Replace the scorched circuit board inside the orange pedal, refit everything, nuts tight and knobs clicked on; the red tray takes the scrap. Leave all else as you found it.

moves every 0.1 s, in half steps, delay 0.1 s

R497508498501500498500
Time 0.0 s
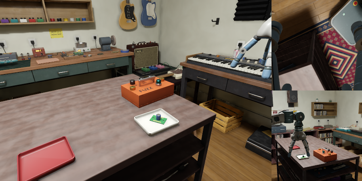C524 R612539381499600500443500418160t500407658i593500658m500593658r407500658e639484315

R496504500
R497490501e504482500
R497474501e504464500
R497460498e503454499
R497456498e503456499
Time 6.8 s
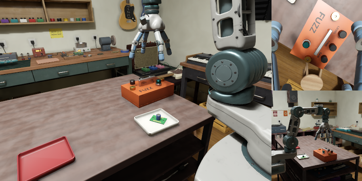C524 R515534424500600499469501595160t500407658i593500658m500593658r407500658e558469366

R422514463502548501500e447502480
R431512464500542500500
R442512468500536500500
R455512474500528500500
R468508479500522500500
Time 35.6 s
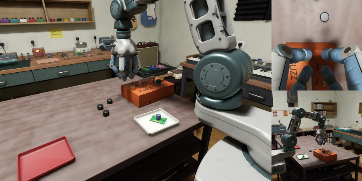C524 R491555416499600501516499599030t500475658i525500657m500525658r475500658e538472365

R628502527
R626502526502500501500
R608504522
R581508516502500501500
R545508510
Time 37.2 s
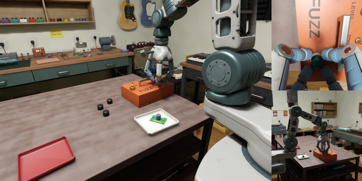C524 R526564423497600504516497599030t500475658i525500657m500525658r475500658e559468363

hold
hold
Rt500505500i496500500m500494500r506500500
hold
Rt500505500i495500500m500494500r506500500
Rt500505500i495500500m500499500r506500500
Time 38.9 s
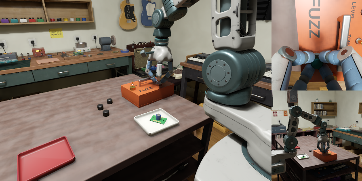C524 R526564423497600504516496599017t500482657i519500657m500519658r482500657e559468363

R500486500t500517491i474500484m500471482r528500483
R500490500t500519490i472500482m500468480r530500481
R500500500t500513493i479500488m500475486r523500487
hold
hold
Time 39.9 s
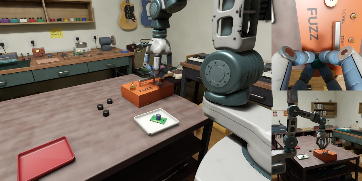C524 R522555419497600505526496596017t500482656i519500657m500519658r482500657e559467357

R409502414496554500500t500517491i473501483m500469481r529501482
R411502415497554501500t500519489i470501480m500467478r531501479
R414506414498556499500i470501481
R414522417498558499500i471501481
R421544425497558501500i470501481r531501480
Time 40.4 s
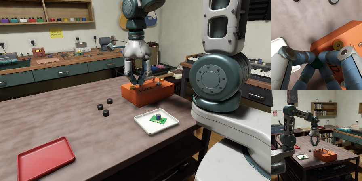C524 R499555396500600503568498573017t500483656i518500657m500519658r482500657e547467347

R440572444497550501500
R463592464499542502500
R482588483500532500500
R497572494500522500500
R502558501501514503500
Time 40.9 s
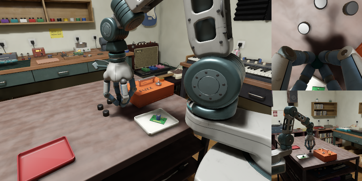C524 R485573383502600501592498539017t500483656i518500657m500519658r482500657e532469346

R502548501501510503500
R502528501
Rt500518490i470501480m500466477r531501479
Rt500519489i471500481m500468479
R500506500
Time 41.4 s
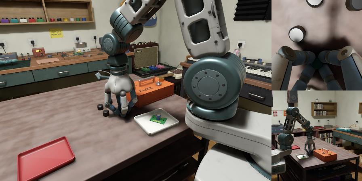C524 R485582383501600502595499531016t500483656i518500657m500518657r483500657e528471349

hold
Rt500510495i484500492m500483491r517500491
R500504500t500499500i499500500m500499500r499500500
R500502500t500498500i502500500m500502500r498500500
Rt500496500i504500500m500504500r496500500
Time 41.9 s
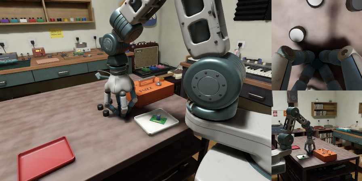C524 R485582383501600502595499531018t500482656i519500657m500519658r482500657e528471349

R502488501500502500500m500504499r496500499
R502460501500508500500m500503500r497500500
R505428503500516500500t500498500i502500500m500503500r497500500
R513402510500524500500
R529400529502534501500t500498501e556486480
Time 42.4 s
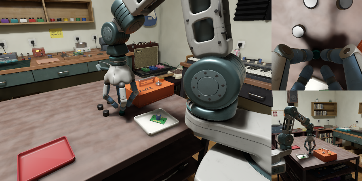C524 R486571384501600502597499524028t500477656i524500657m500524657r477500657e532469346

R553416552502544501500i501500500r499500500
R574446572501550503500
R584474582501550503500t500499500
R589494585501550503500
R590500588501548503500
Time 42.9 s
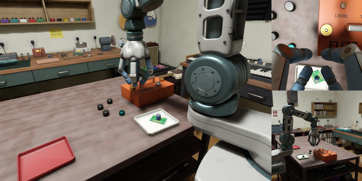C524 R502555399499600503599502483031t500475657i525500657m500525657r475500657e545467344

R589502585502548504500
R587502584502546504500
R576504573502540504500
R556508554501530503500
R534510529500518500500
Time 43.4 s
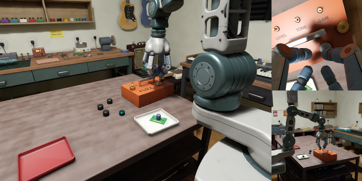C524 R524555420497600505584505446031t500475657i525500657m500525657r475500657e550467353

R512506512
hold
hold
hold
R500506500502506501500t500505500i495500500m500494500r505500500
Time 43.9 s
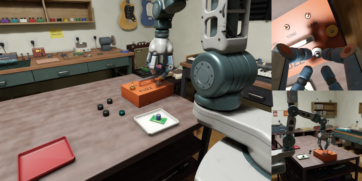C524 R526556423497600505581505442031t500475657i525500657m500525657r475500657e551467356

R500510500501512503500t500503500i498500500m500498500r501500500
R500514500499518502500t500503499i495500499m500495498r504500499
R500518500497522501500t500505500i495500500m500495500r504500500
R500518500499524502500t500504500
R501516498500522500500t500504501i496500501m500497501r503500501
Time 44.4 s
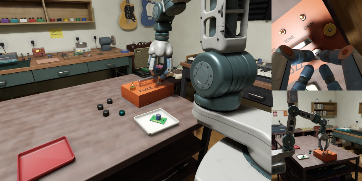C524 R526559423497600505572506431019t500481657i519500657m500519657r480500657e551468356

R501512498500516500500t500504500i496500500m500496500r504500500
R500510500500512500500t500504500r504500500
Rt500502498i496500498m500496498r504500498
Rt500503499i495500498m500495498r504500498
Rt500501500i499500500m500498500r501500500
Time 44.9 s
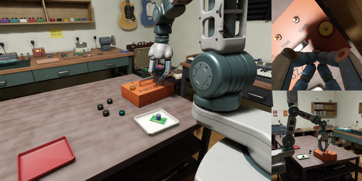C524 R527561423497600505563506423009t500486656i514500657m500514657r485500656e550468357

Rt500502500i498500499m500497499r502500499
R500502500i498500499m500498499
R500508500t500499501i501500501m500502501r500500501
R500520500
R500530500
R500530500
R500522500500474500500
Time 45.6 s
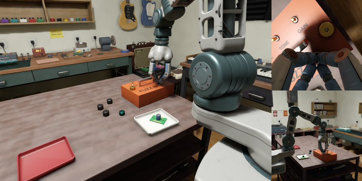C524 R526563423497600505563506423008t500486657i514500657m500514657r486500657e549468358

R500520500502426497500
R499520502503390495500r499500501
R499520502503376495500m500502502
R499520502503374495500
R500520500504374493500
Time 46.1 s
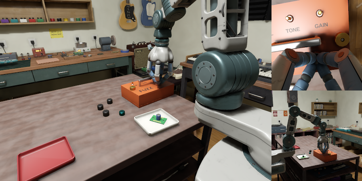C524 R526564423497600505595505468008t500486658i514500657m500513656r487500656e551468360

R500520500506376494500m500503502r498500502
R499520502503376495500m500503502
R499522502503374495500e524502519
R499522502504374493500m500503502r497500502
R499522502504374493500m500503502r497500503
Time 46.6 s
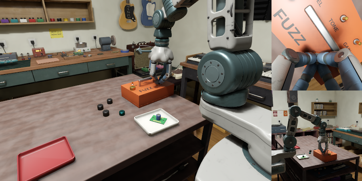C524 R526564423497600505562498578007t500487657i514500658m500513657r487500657e556468362

R499522502504374493500t500498501m500503502
R499522502503374495500
R499522502503374495500m500503501r496500502
R499522502503374495500
R499522502504374493500
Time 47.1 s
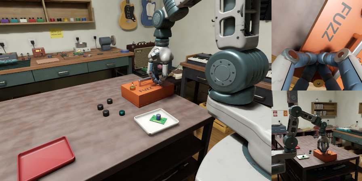C524 R527564423497600505466494594008t500487657i514500657m500514658r487500657e561468364

R499522502504376493500t500497502r496500503
R499522502503376495500
R499522502503374495500i501500501m500499499r496500502
R499522502504374493500r495500502
R499522502504374493500t500496502m500498499
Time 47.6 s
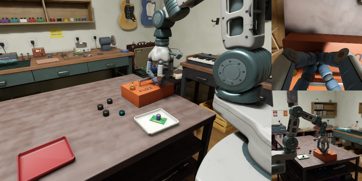C524 R527564423496600505400496500010t500487657i513500657m500516659r487500658e565468366

R499522502503374495500
R499522502503374495500t500496502
R499522502506374494500i502500502
R497522501506376494500r496500501
R497522501503376495500t500496502i503500502
